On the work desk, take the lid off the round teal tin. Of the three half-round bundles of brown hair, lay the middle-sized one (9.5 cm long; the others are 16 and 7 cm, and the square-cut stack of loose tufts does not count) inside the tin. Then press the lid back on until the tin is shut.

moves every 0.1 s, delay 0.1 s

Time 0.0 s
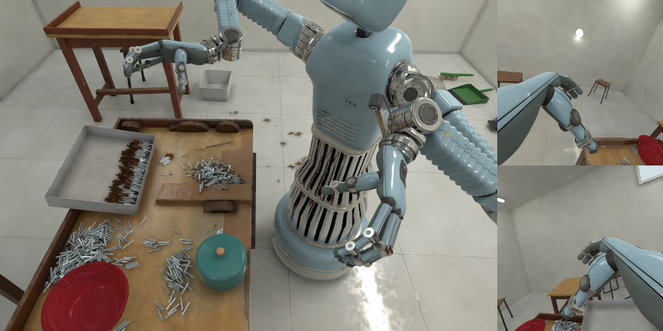C545 R442595417479549415408460499108t516523626i525655627m507655627r489656622l472656603e484578530 L538607323418557497500505600108t516477626i525345627m507345627r489344622l472344603e636623344

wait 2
Lr500512503l500503502
Lr499548501l502530515
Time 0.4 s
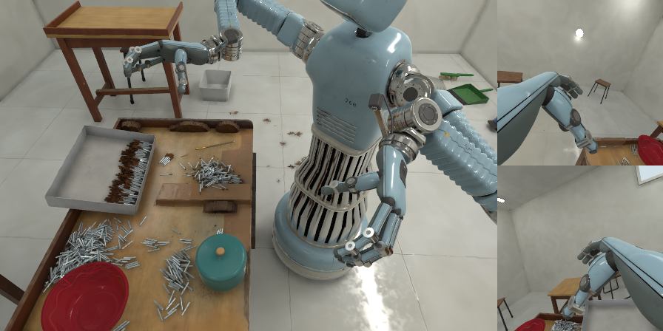C545 R442595417479549415408460499108t516523626i525655627m507655627r489656622l472656603e484578530 L538607323418557497500505600108t516477626i525345627m507345627r489348623l472345604e636623344

Li501500500r500578477l507571508
Lr502571450l509585471
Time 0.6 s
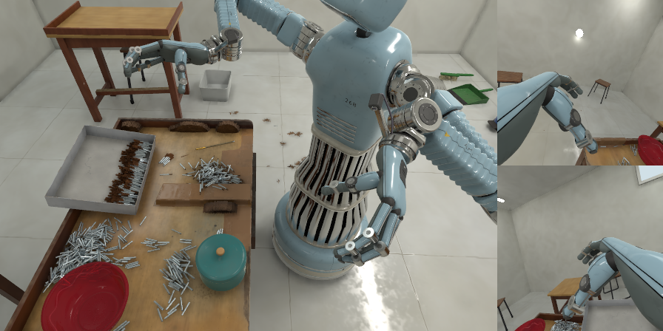C545 R442595417479549415408460499108t516523626i525655627m507655627r489656622l472656603e484578530 L538607323418557497500505600108t516477626i525345627m507345627r488399620l475383619e636623344

Lr502538454l504555448
Lr501511479l501519460
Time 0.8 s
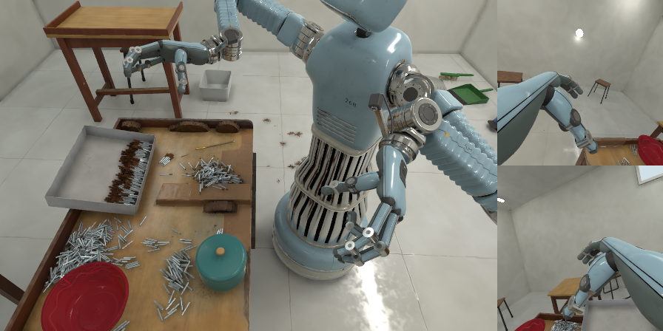C545 R442595417479549415408460499108t516523626i525655627m507655627r489656622l472656603e484578530 L538607323418557497500505600108t516478627i526345627m507345627r490435580l480438583e636623344

Lr501501496l500501481
Lr500501497l501500493
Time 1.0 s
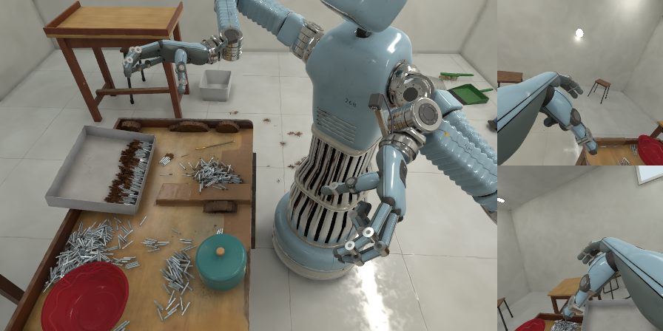C545 R442595417479549415408460499108t516523626i525655627m507655627r489656622l472656603e484578530 L538607323418557497500505600108t516477627i526345627m507345627r490436576l479439567e636623344

Lr500501497
Lr500501497l501500498
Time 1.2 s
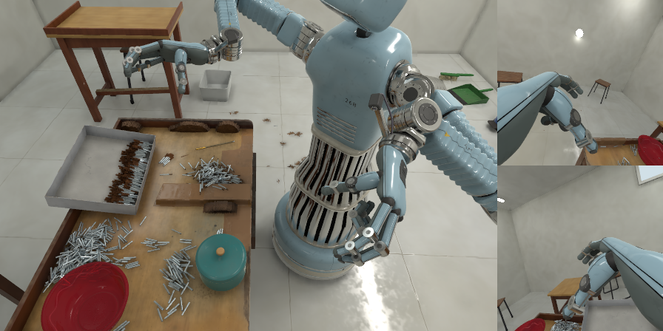C545 R442595417479549415408460499108t516523626i525655627m507655627r489656622l472656603e484578530 L538607323418557497500505600108t516477626i526345627m507345627r490437574l479439564e636623344

Lr500500498
L499501501499502498500
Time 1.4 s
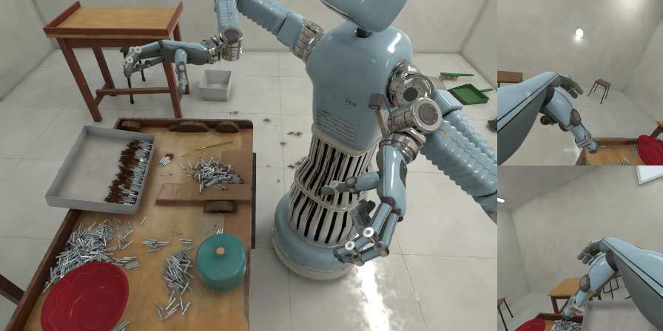C545 R442595417479549415408460499108t516523626i525655627m507655627r489656622l472656603e484578530 L538607323418557497500505600108t516477626i526345627m507345627r490437573l479439563e636623344

L497503502498504494500e499500499
L495506502496506491500
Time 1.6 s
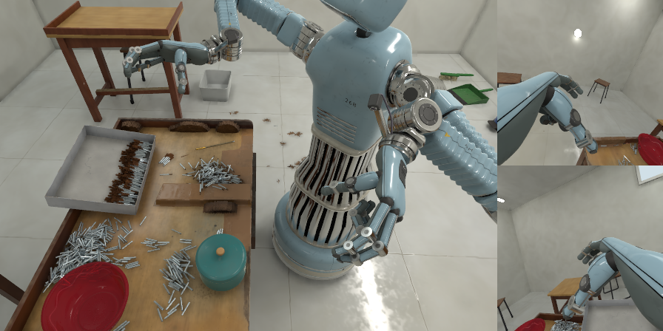C545 R442595417479549415408460499108t516523626i525655627m507655627r489656622l472656603e484578530 L537608323421561499503506600108t516477626i526345627m507345627r490437572l479439563e636623344

L492508503495509489500e498501499
L491509505493512486500e497503499
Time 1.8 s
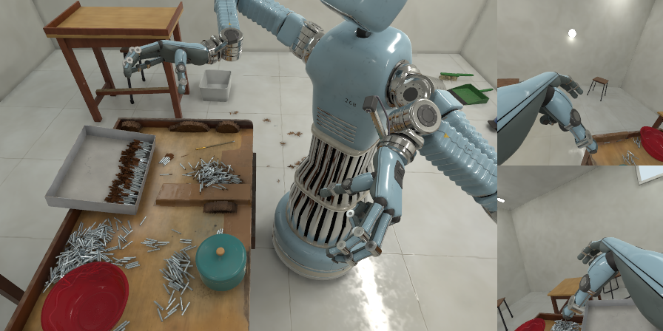C545 R442596417479549416408460499108t516523626i525655627m507655627r489656622l472656603e484578530 L536610324426568501510509599108t516477626i526345627m507345627r490437572l479439563e636623344

L490510506491515483500e497501499
L490512507490518482500e498500500
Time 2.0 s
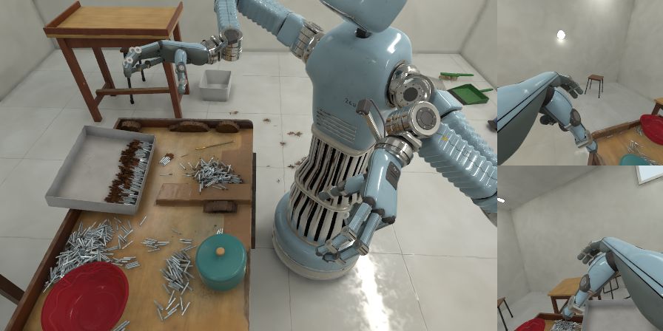C545 R442595417479549415408460499108t516523626i525655627m507655627r489656622l472656603e484578530 L534613325436577504523514596108t516477626i526345627m507345627r490437572l479439563e635623343

L489513508489520481500e498501499
L489513508487522481500e497501499
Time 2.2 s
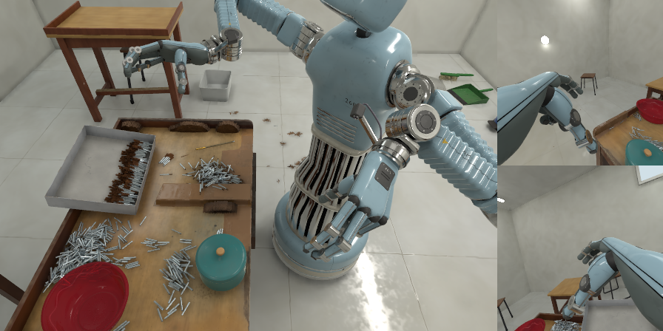C545 R442596417479549416408460499108t516523626i525655627m507655627r489656622l472656603e484578530 L532616327449586506540517590108t516477626i526345627m507345627r490437572l479439563e634623343

L490512508485523481500e497500499
L490511508484525482500e496500499
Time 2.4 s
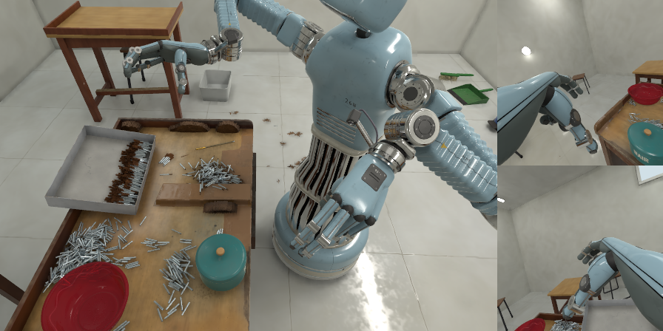C545 R442596417479549416408460499108t516523626i525655627m507655627r489656622l472656603e484578530 L530619329464593504558519579108t516477626i526345627m507345627r490437572l479439563e634623343

L490511508483526483500e496501499
L491510508483526485500e496501499
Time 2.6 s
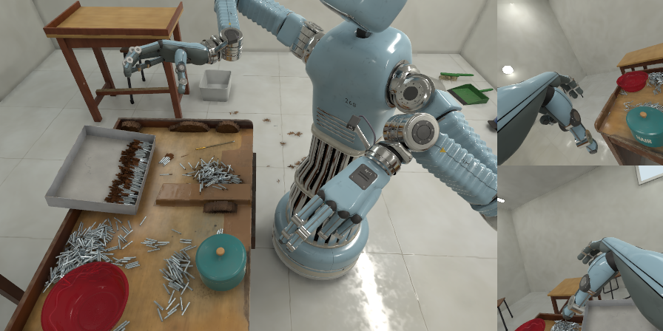C545 R442596417479549416408460499108t516523626i525655627m507655627r489656622l472656603e484578530 L528623331480598496579519559108t516477626i526345627m507345627r490437572l479439563e633623342

L491508507482526487500e496500499
L491506506482526489500e497500499
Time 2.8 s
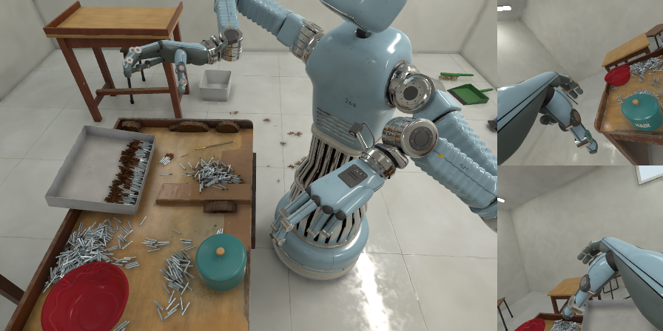C545 R442596417479549416408460499108t516523626i525655627m507655627r489656622l472656603e484578530 L527624331486598488588517544108t516477626i526345627m507345627r490437572l479439563e632623342

L492505505482525491500e497501500
L492503504483523493500e497501499
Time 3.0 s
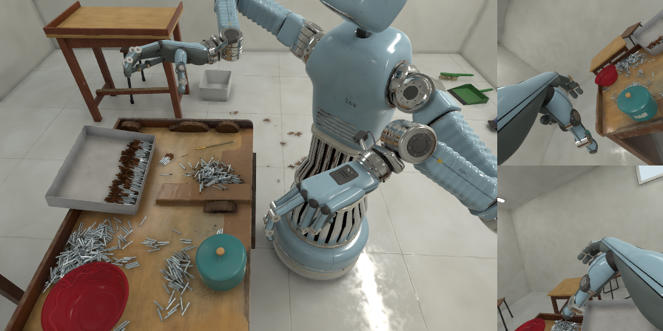C545 R442595417479549416408460499108t516523626i525655627m507655627r489656622l472656603e484578530 L525625332490597477596515523108t516477626i526345627m507345627r490437572l479439563e631623342

L493502503484521495500e497501499
L493501503485518496500e498501499
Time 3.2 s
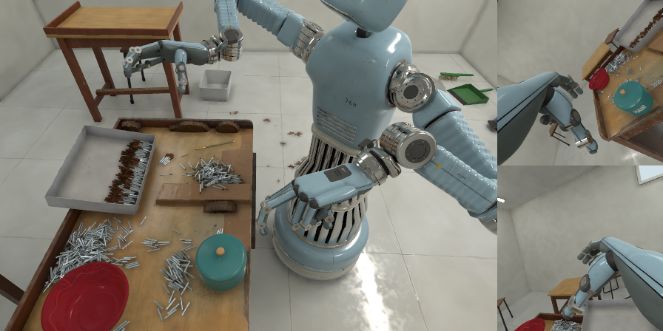C545 R442596417479549416408460499108t516523626i525655627m507655627r489656622l472656603e484578530 L523626332490594467599512505108t516477626i526345627m507345627r490437572l479439563e630623342

L494500502487516498500e498500500
L495500501489513499500e499500500
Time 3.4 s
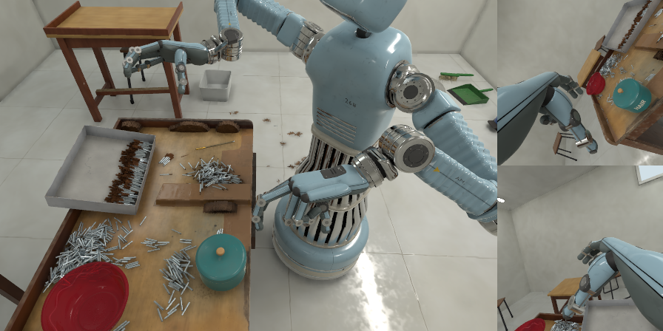C545 R442595417479549415408460499108t516523626i525655627m507655627r489656622l472656603e484578530 L522625332487590458599510491108t516477626i526345627m507345627r490437572l479439563e630623341

L496500500491510499500e498501500
L497499501494507499500
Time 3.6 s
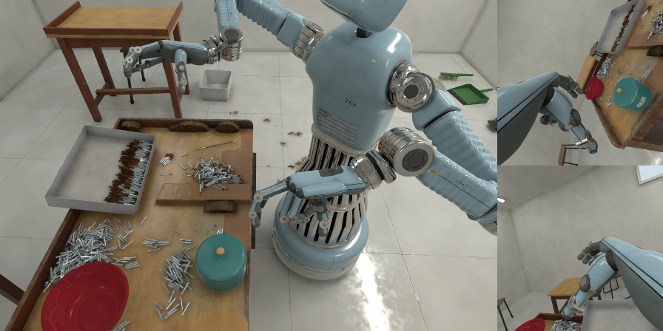C545 R442596417479549416408460499108t516523626i525655627m507655627r489656622l472656603e484578530 L521625332484587453598508483108t516477626i526345627m507345627r490437572l479439563e629623341

L499499501497504500500
L500500500498502500500
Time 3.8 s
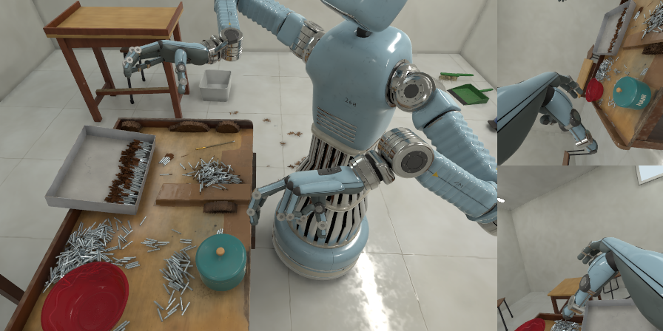C545 R442596417479549416408460499108t516523626i525655627m507655627r489656622l472656603e484578530 L520625332483586451597508479108t516477626i526345627m507345627r490437572l479439563e629623341

hold
hold
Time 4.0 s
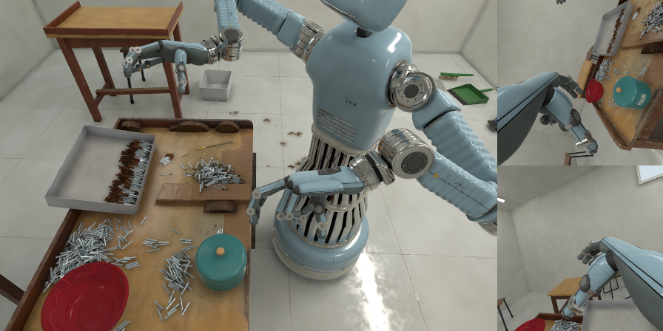C545 R442596417479549416408460499108t516523626i525655627m507655627r489656622l472656603e484578530 L520625332483585451597507478108t516477626i526345627m507345627r490437572l479439563e629623341

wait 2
Rr499486504l500496503
Rr499447499l502470515
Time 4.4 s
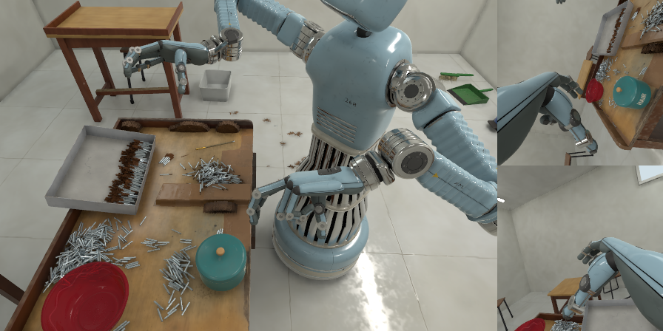C545 R442596417479549416408460499108t516523626i525655627m507655627r488652624l472654604e484578530 L520625332483585451597507478108t516477626i526345627m507345627r490437572l479439563e629623341

Ri501500500r501419473l507426505
Rr501431450l508415470
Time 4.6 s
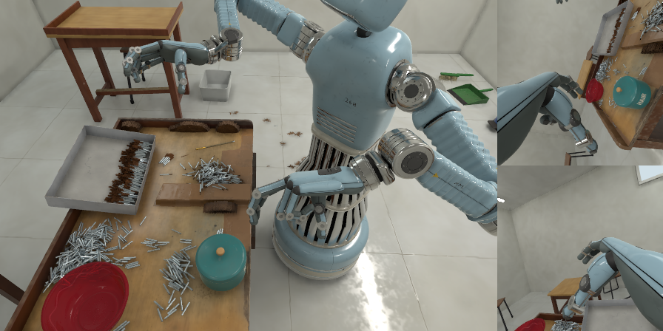C545 R442596417479549416408460499108t516523626i525655627m507655627r488597618l475615619e484578530 L520625332483585451597507478108t516477626i526345627m507345627r490437572l479439563e629623341

Rr502467460l505446445
Rr501491477l502482461
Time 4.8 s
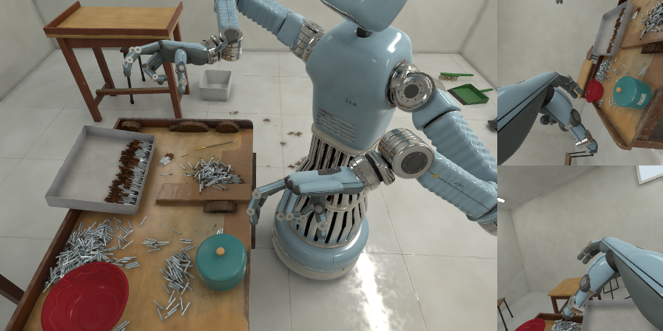C545 R442596417479549416408460499108t516522627i526655627m507655627r489565581l479561581e484578530 L520625332483585451597507478108t516477626i526345627m507345627r490437572l479439563e629623341

Rl501499483
Rt500499499r501500496l502500497
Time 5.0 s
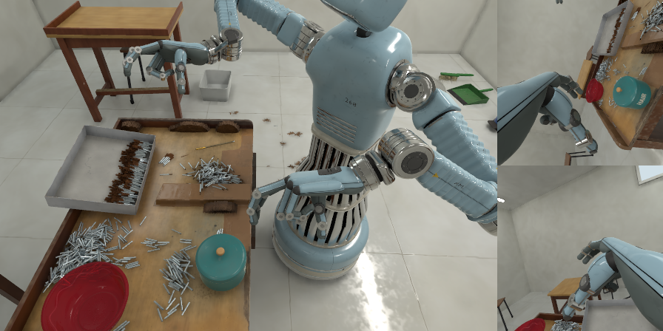C545 R442596417479549416408460499108t516523627i526655627m507655627r490563574l479560566e484578530 L520625332483585451597507478108t516477626i526345627m507345627r490437572l479439563e629623341

Rt500500499r500500498l501500498
Rl501500498
Rt500499500
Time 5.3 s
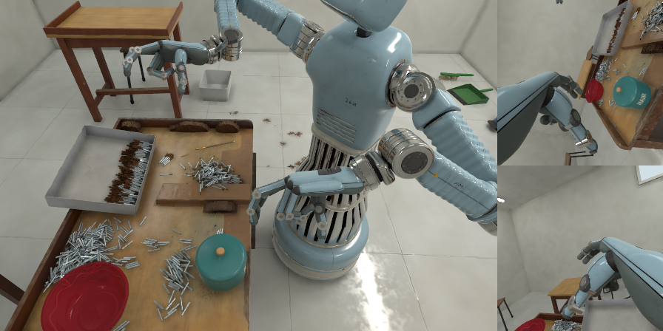C545 R442596417479549416408460499108t516525626i526655627m507655627r490563572l479560564e484578530 L520625332483585451597507478108t516477626i526345627m507345627r490437572l479439563e629623341

R500499500500498501500r500500499
R499497499500496501500
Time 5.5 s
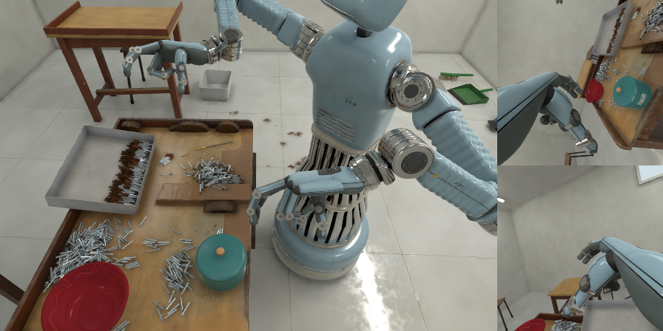C545 R442595417480549415409459498108t516523626i526655627m507655627r490563572l479560564e485578530 L520625332483585451597507478108t516477626i526345627m507345627r490437572l479439563e629623341

R497497499501495502500
R496496499502493503500
